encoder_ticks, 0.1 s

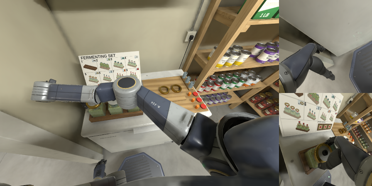R joints -40 84 -84 30 52 -111 123, 475 167 1001, -1 -2 -100, 53 -85 1, 75, tips 15 2 124, 24 92 126, 6 92 125, -10 43 56, -22 42 51. L joints 87 -21 7 51 57 -50 -139, 171 237 520, 0 0 -100, -100 1 0, 96, tips 15 12 123, 21 -106 124, 4 -106 125, -13 -107 122, -28 -104 102. Torso joints 629. Base. Head -14 52. Camera 106 -16 1483, 60 -15 -78, -25 -97 0
1590,3006,1089,2392,2640,785,3448,75,15,2,124,24,92,126,6,92,125,-10,43,56,-22,42,51,3036,1808,2123,2631,2692,1484,467,96,15,12,123,21,-106,124,4,-106,125,-13,-107,122,-28,-104,102,629,0,0,2048,1885,2636

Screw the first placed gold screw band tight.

1591,3007,1089,2394,2641,784,3448,78,15,0,124,24,94,126,6,94,125,-10,43,56,-21,41,51,3036,1808,2123,2631,2692,1483,467,96,15,12,123,21,-106,124,4,-106,125,-13,-107,122,-28,-104,102,629,0,0,2048,1886,2635
